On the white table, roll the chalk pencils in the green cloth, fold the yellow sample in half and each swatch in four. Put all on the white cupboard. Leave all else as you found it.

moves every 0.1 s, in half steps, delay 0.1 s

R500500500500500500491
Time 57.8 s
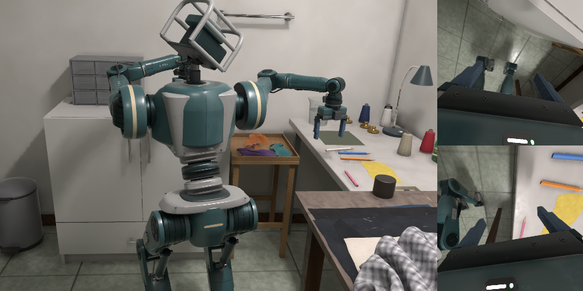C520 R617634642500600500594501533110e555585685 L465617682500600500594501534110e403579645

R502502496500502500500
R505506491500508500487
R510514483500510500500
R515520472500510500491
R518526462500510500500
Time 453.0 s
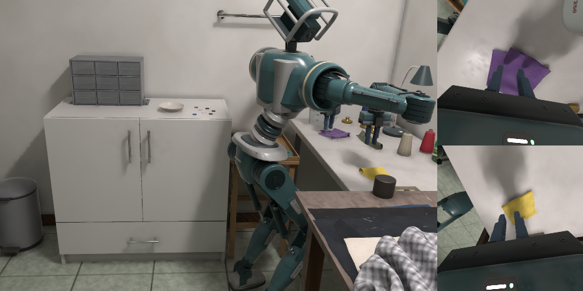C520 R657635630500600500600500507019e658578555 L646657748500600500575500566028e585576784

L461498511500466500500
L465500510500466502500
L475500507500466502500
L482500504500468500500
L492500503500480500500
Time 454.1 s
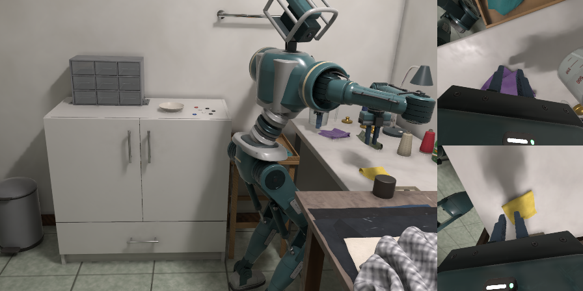C520 R657635630500600500600500507019e658578555 L635656752500600500542500591027e574577787

L506520503500520500500
L504524503500520500500
L502524502500512500500
L500520500
L500514500
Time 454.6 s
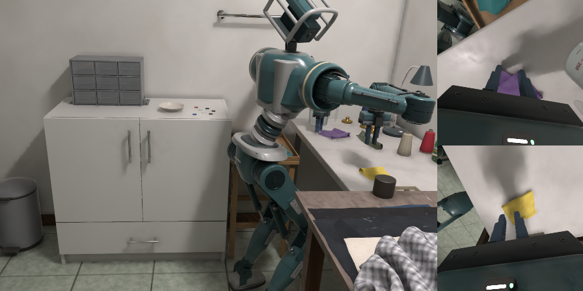C520 R657635630500600500600500507019e658578555 L636662752500600500555500583035e577578787

L500508500
hold
hold
L498504500500500500496
hold
hold
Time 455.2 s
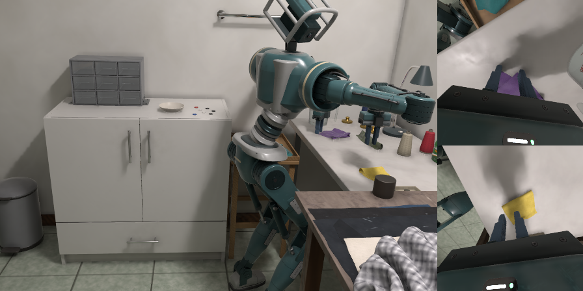C520 R657635630500600500600500507019e658578555 L636664752501600501555499583032e577578786

hold
L498504498498500502495
hold
hold
hold
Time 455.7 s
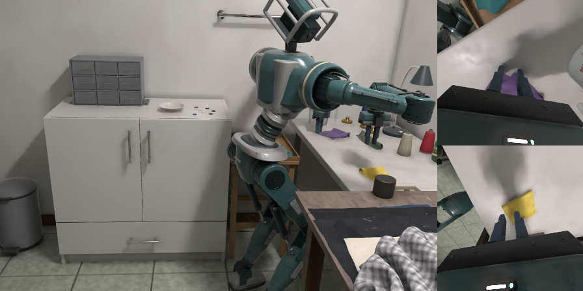C520 R657635630500600500600500507019e658578555 L636664752500600500555500583027e577578786

L498504500500500500496
hold
hold
L498504498
L498504498500500502496
hold
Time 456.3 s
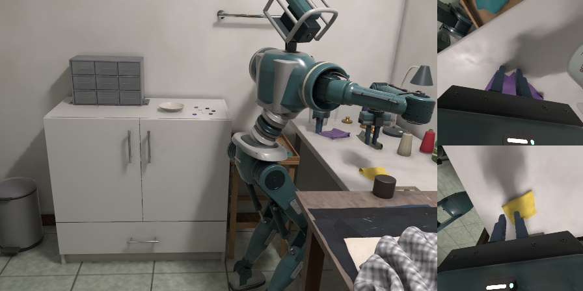C520 R657635630500600500600500507019e658578555 L636664752501600500555499583023e577578786

hold
hold
L498504500498500502496
hold
L498504500500500500500
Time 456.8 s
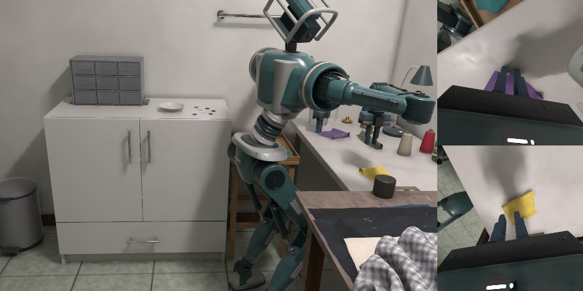C520 R657635630500600500600500507019e658578555 L636664752500600500556500583015e577578786

hold
L498504498500500502497
hold
hold
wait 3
L498496500500496500500
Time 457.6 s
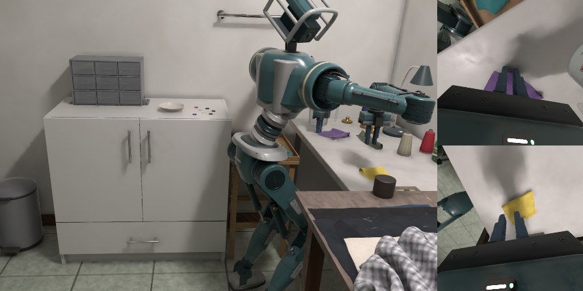C520 R657635630500600500600500507019e658578555 L636664752500600501556499583012e577578786

L498488500500492500503
L500482498500490500500
L500480498500490500500
L500486498498480500500
L500494496498470500500
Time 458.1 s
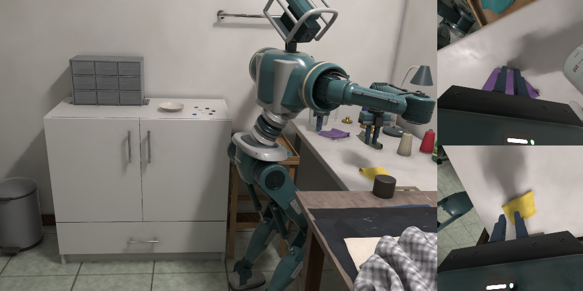C520 R657635630500600500600500507019e658578555 L636660752500600501548499588015e576577787

L499498494500466500500
L499498494500466502503
L499498492500468502500
L499498490500468500500
L497498490500466500500
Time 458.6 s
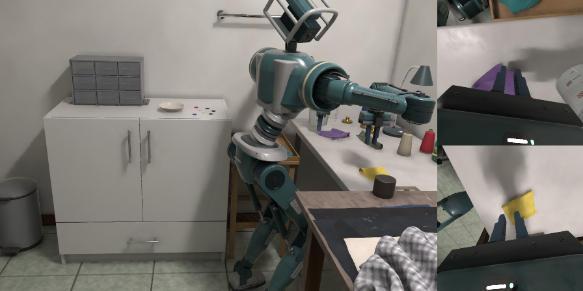C520 R657635630500600500600500507019e658578555 L636659750500600500519500598018e576578787

L497498490500466500500
L499498490500466500500e504494500
L499498488500466500500
L499498488500466500500
L499500490500466500503
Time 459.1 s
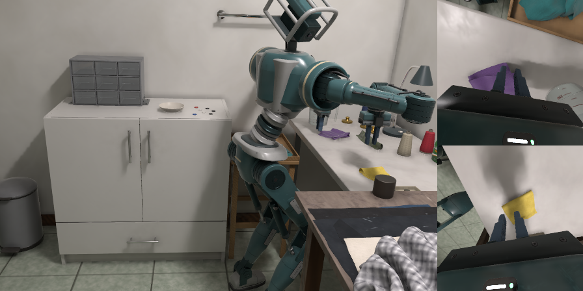C520 R657635630500600500600500507019e658577555 L635658747500600500486500599018e577577786

L499500490500466500500
L497500490500468500500
L499500492500468500500
L499500494500466500500
L500498496500466500500
